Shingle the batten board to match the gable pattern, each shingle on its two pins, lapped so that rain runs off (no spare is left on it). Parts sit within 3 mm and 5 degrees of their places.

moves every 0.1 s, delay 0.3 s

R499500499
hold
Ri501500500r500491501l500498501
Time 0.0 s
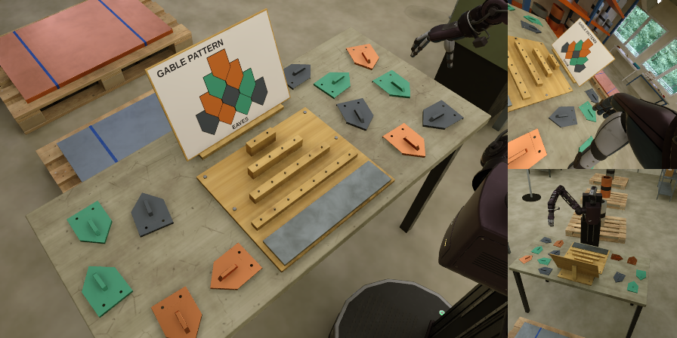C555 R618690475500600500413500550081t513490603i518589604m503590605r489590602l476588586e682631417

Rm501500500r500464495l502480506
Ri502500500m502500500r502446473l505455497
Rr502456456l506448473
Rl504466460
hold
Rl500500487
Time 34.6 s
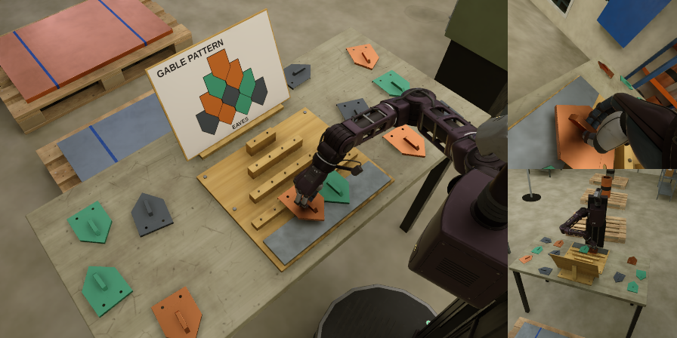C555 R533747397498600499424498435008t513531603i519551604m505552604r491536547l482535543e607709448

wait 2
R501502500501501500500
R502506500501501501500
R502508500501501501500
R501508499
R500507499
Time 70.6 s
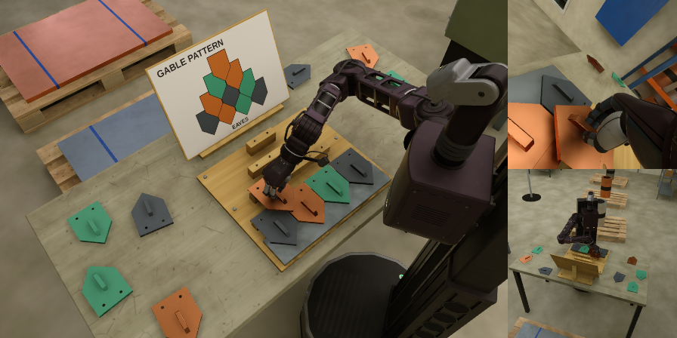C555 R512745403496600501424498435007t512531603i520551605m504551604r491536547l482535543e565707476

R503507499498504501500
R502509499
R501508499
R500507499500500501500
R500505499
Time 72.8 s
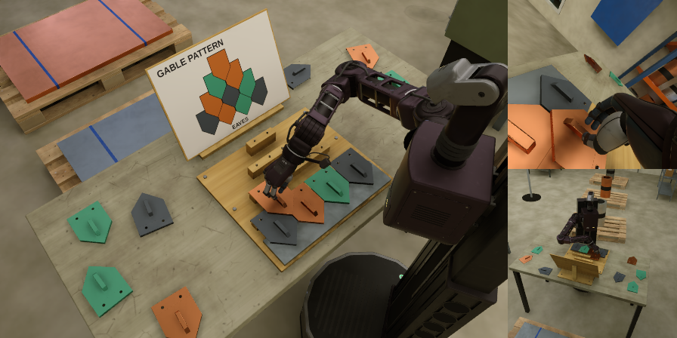C555 R513745403495600499422495438012t512528603i520553605m505553605r491536547l482534544e567708476

R501491501500501500500r500499504l500500503
R504483506500504500500i500503500
R509480521500509499500
R515482536501515499500
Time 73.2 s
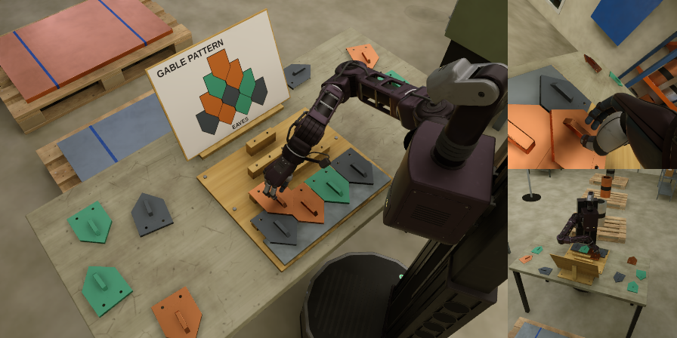C555 R513745403495600499422495438020t512524604i520556605m505556605r491534554l482533548e567708476

R520488549500520499500
R523493556500524499500e556483523
R525497559500525499500e561481519
R525499558501525499500e560480513
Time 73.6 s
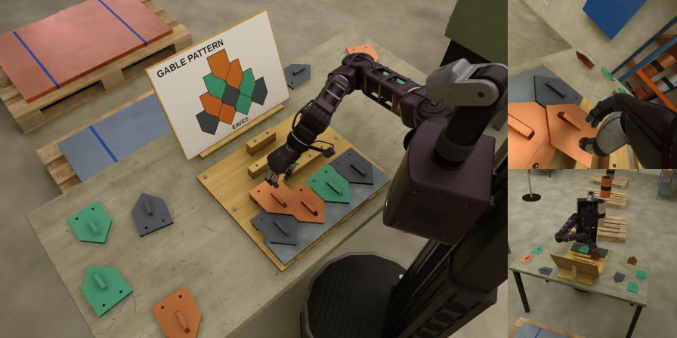C555 R517737414495600500413496450024t512521605i520558605m505558605r491534555l482533550e578702483

R524500559501526499500
R523499559500525499500
R524500560500525499500
R524500559500525499500
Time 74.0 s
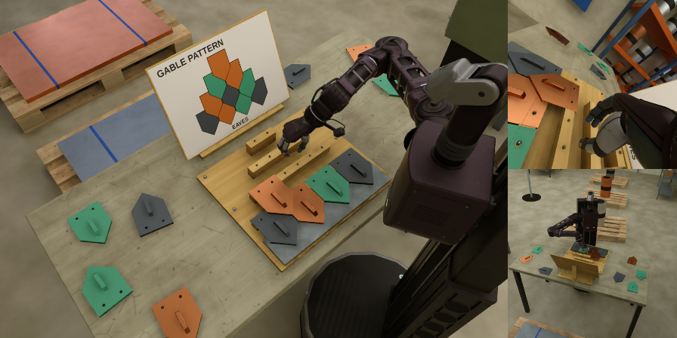C555 R527736439497600501401497484024t512521605i520558605m505558605r491534555l482533550e603694489

R524500558500525499500
R523499559500525499500
R523499560500525499500
R523499560500525499500
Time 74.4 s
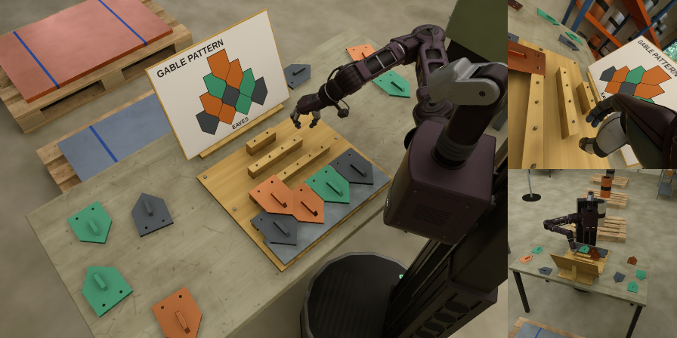C555 R537736464498600501402498520024t512521605i520558605m505558605r491534555l482533550e623686487

R521500560500524499500
R517499560500523500500
R508499562500520500500
R498499563500516499500
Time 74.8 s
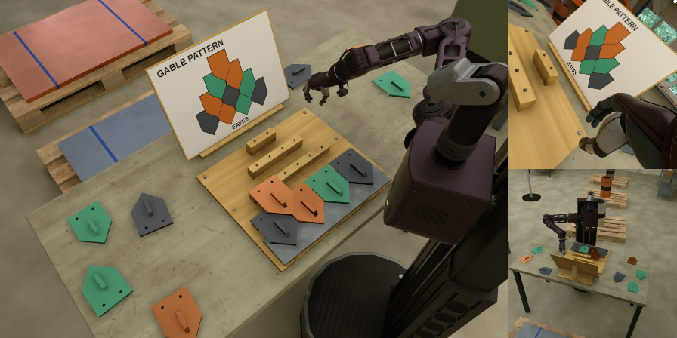C555 R547736489500600500415500553024t512521605i520558605m505558605r491534555l482533550e634679484

R486500562500510499500
R476501559501506500500
R470505556
R468509550
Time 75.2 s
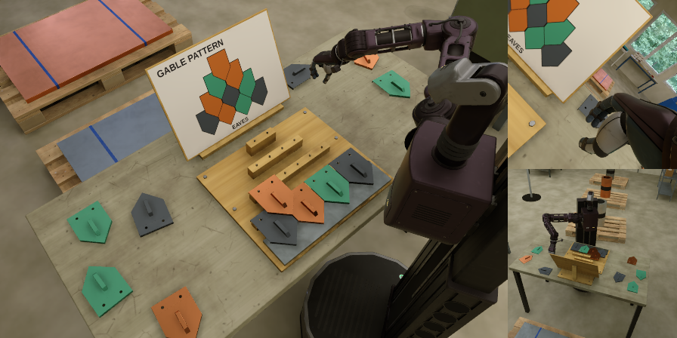C555 R548736518500600499432501574024t512521605i520558605m505558605r491534555l482533550e629682486

R474516537e458518506
R482521523e469511503
R491518511e483507501
R496512503
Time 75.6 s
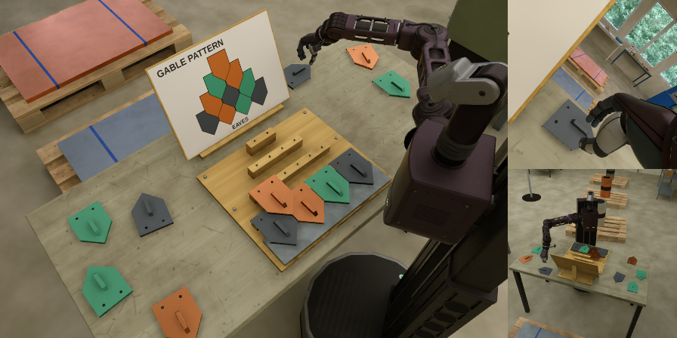C555 R538739537500600499434501575025t512521605i520558605m505558605r491534555l482533550e612691489

R499506499
hold
hold
R499500498
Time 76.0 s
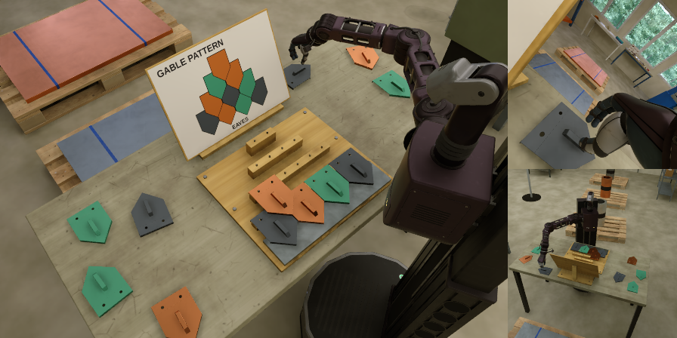C555 R535745542500600500434500575025t512521605i520558605m505558605r491534555l482533550e608692489

hold
hold
hold
hold
hold
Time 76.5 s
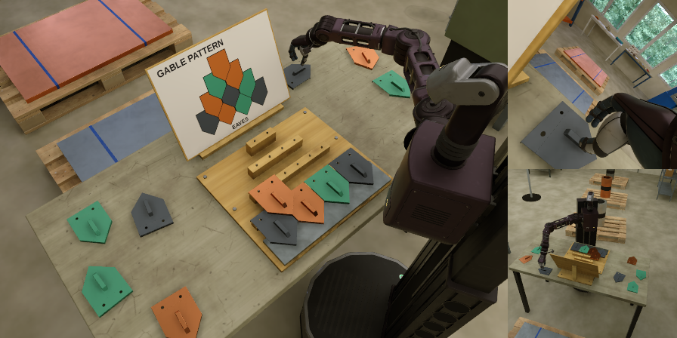C555 R535746542500600500434500575025t512521605i520558605m505558605r491534555l482533550e608693489

R499498498
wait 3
R500511500500501500500
R500522501499502500500t501501500i500499500m500498500
R500526501
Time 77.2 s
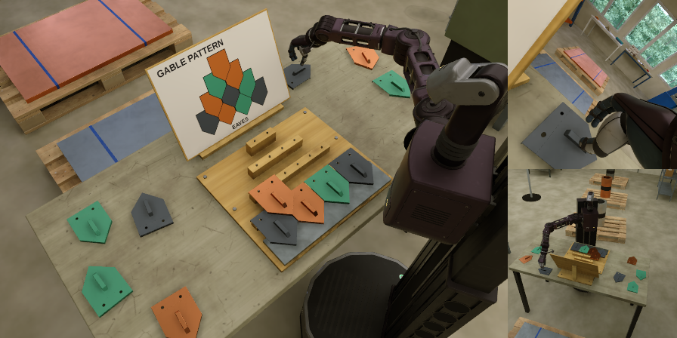C555 R535745541500600500434500575025t512521605i520558605m505558605r491534555l482533550e608693489

R500524500t500503500i500497500m500497500
R500517499t500506499i500499500m500498499
R500510499t500502500i500498500m500498500
Rm500499500
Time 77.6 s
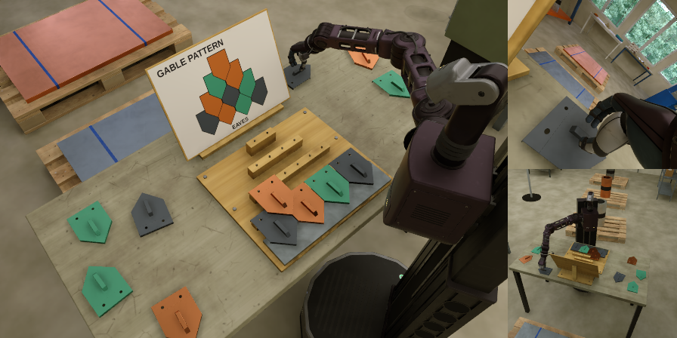C555 R535756542500600499435501576021t513523605i520556605m505556605r491534555l482533550e605696489

R501501498
Rt500504500i500496500m500495500
hold
R500501499t500504500i500496500m500495500
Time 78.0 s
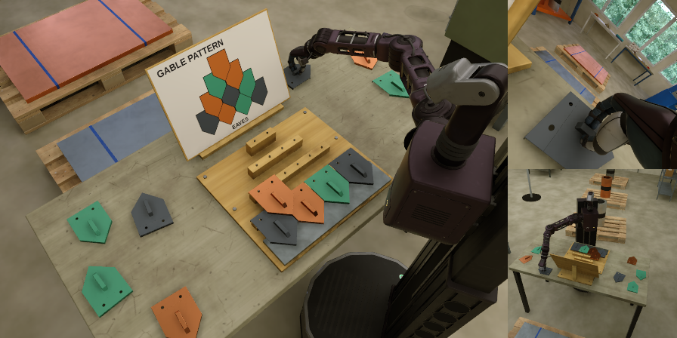C555 R535757542500600499435500576017t513525604i520555605m505555605r491534555l482533550e605697489

Rt500505500i500495500m500495500
Rt500505500m500499500
Rt500501500
Rt500508497i500498499m500497498
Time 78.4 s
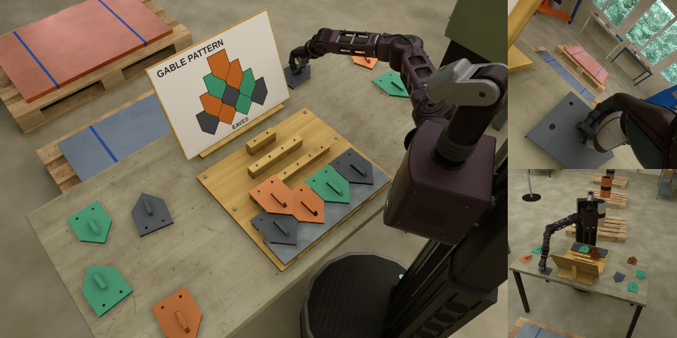C555 R535757542500600499435500576010t513527605i520550605m506550606r491534555l482533550e605697489

Rt501513495i499495498m499493497r500500498l501500498
R500500499t502518493i499493497m499491496
R500494499r500500497
R500486499i499492497l501500498
R502473496i498492497r500500498
R505463491r500500498l500500498
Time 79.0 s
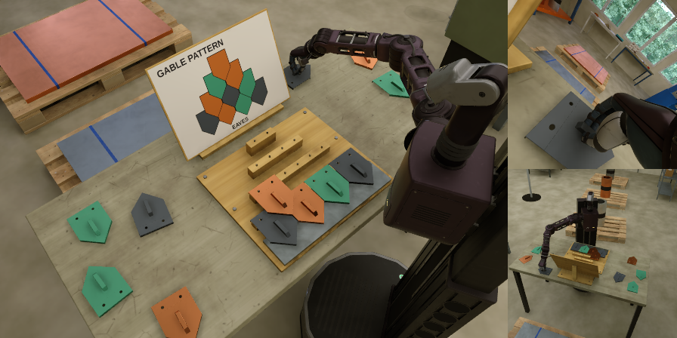C555 R535757542500600499435501576007t513529604i520549605m505549605r491534553l482533548e605697489

R512458479
R519460467r500500498l500500498
R526470456
R529482451t501516494r500501498l500501498
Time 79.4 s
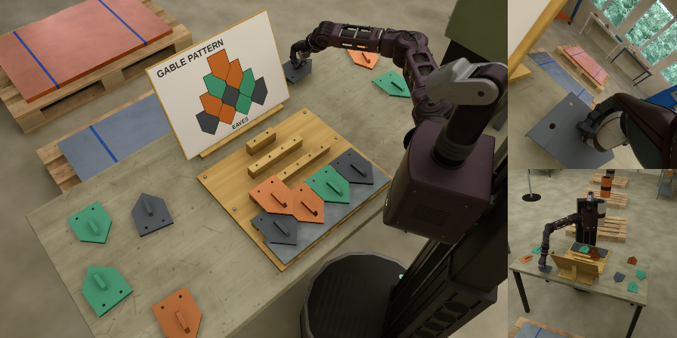C555 R537744539500600500435500576007t513529604i519549605m505549605r492533551l482533546e611691489

R529493451
R526498454
R521500463r500501499l500501499
R515500472
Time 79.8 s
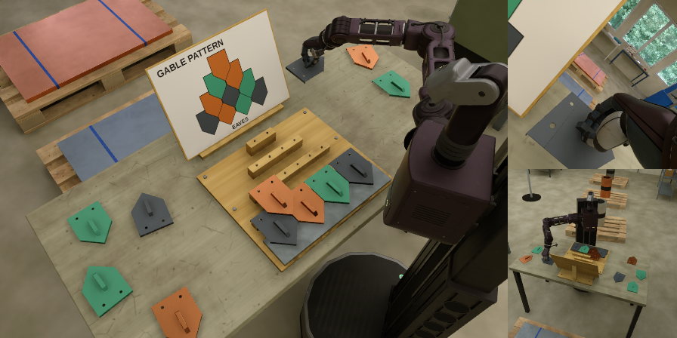C555 R546736523500600500436500576007t513529604i519549605m505549605r492534549l482533544e628683486

R508500484
hold
Rr500501499
hold
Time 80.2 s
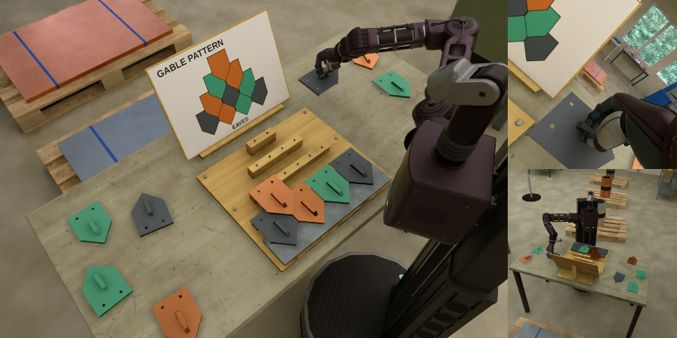C555 R554736509500600500435500576007t513529604i519549605m505549605r492535548l482535543e636678483

hold
hold
hold
B501503499
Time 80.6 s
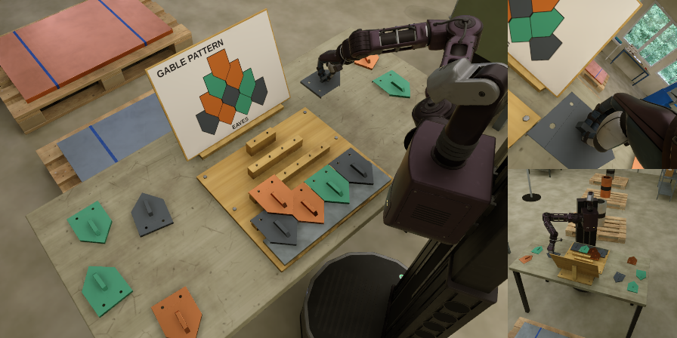C555 R555736509500600499435501576007t513529604i519549605m505549605r492536547l482535543e636678483

B502509498
B503516497
B504522496
B506528495
B508534493
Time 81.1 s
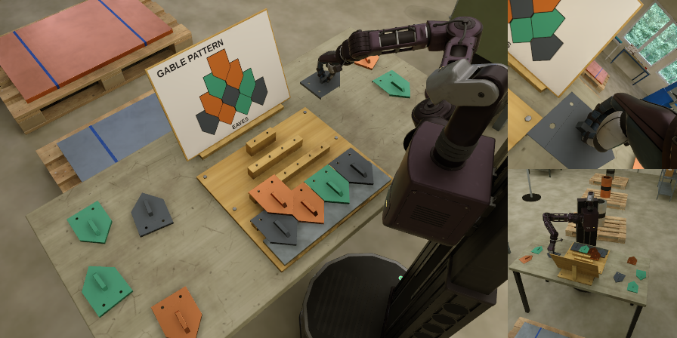C555 R554736507500600499436501577007t513529604i519549605m505549605r492536547l482535543e635678480

B509539492
B509544491
B510549490
B512554489
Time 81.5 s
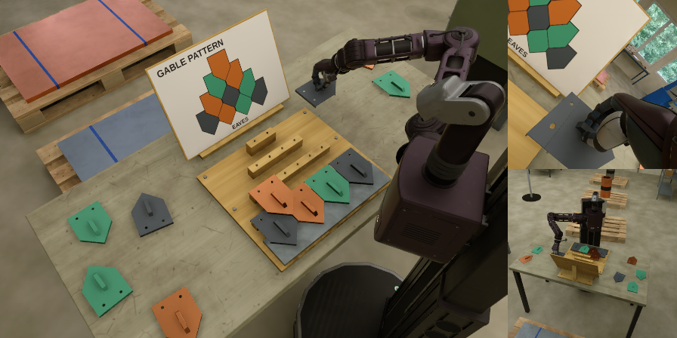C555 R548736495500600499437501578007t513529604i519549605m505549605r492536547l482535543e629678467

B513558488
B514562487
B514565487
B515568487
